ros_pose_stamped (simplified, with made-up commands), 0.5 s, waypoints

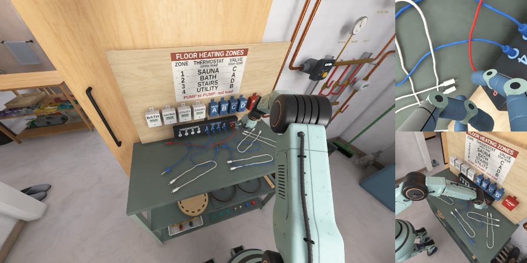R 612 -291 110, 37 0 -93, 93 0 37, 36, tips 0 28 103, 22 12 146, -21 12 146. Base. Camera 53 186 685, 72 -21 -66, -28 -96 0
pose: {position: {x: 0.6120, y: -0.2908, z: 0.1104}, orientation: {x: 0.696, y: 0.693, z: 0.134, w: 0.133}}
gripper: {position: 0.0356}
thumb: {thumb_x: 0.0000, thumb_y: 0.0280, thumb_z: 0.1026}
index: {index_x: 0.0216, index_y: 0.0119, index_z: 0.1462}
middle: {middle_x: -0.0215, middle_y: 0.0122, middle_z: 0.1461}
base: {forward: 0.0000, left: 0.0000, turn_left: 0.000}

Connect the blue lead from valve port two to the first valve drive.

pose: {position: {x: 0.6040, y: -0.2602, z: 0.1032}, orientation: {x: 0.610, y: 0.767, z: 0.159, w: 0.120}}
gripper: {position: 0.0247}
thumb: {thumb_x: 0.0000, thumb_y: -0.0188, thumb_z: 0.1316}
index: {index_x: 0.0192, index_y: 0.0111, index_z: 0.1329}
middle: {middle_x: -0.0195, middle_y: 0.0112, middle_z: 0.1331}
base: {forward: -0.0001, left: 0.0000, turn_left: 0.000}
